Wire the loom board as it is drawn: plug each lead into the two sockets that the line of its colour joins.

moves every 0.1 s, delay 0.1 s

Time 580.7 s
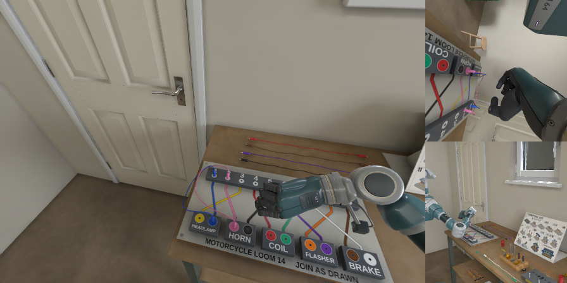C544 R536605307449559562420495440011t517529606i517566608m506544574r490540566l479539560e619592228

R510494506496519498500
R510495506496519498500
R510496506495519498500
R511497507495519498500
R511499507494519498500
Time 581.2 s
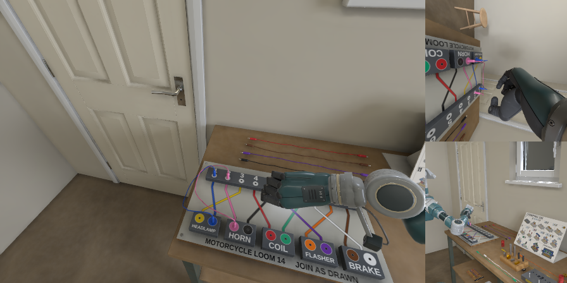C544 R543602311475566570405495470011t517529606i517566608m506544574r490540566l479539560e623584223

R512499507494519498500
R512499507494519499500
R513499507493519500500
R513500507493519500500
R512500508493519500500
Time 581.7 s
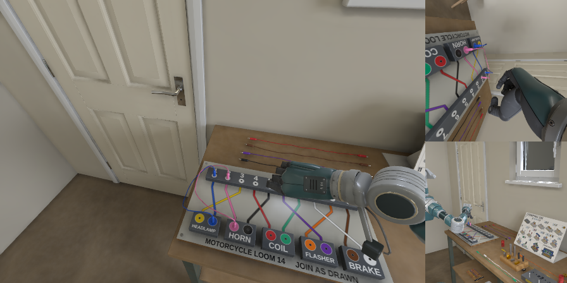C544 R552602315500575567400496504011t517529606i517566608m506544574r490540566l479539560e625580222

R512499508492519501500
R512499508492519502500
R513499508492518502500
R513499508492518503500
R513500508492518503500
